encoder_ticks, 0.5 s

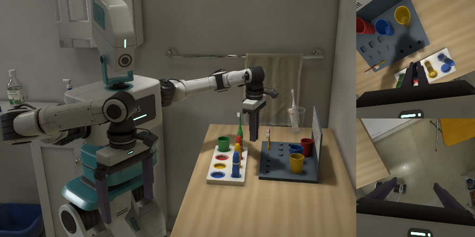R joints 126 49 -110 77 -70 103 -154, 497 -353 249, 0 0 -100, 0 -100 0, 128. L joints 71 81 -52 112 -87 108 -139, 372 418 138, 1 1 -100, 18 -98 -1, 11. Torso joints 287. Base. Camera 1215 -938 816, -64 69 -35, 74 67 -4
3480,2610,802,2927,1256,3224,299,128,2851,2965,1453,3319,1063,3281,466,11,287,0,0,2048

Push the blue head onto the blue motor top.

3482,2610,800,2927,1257,3223,299,128,3039,2805,1329,3378,1140,3322,528,0,287,0,0,2048
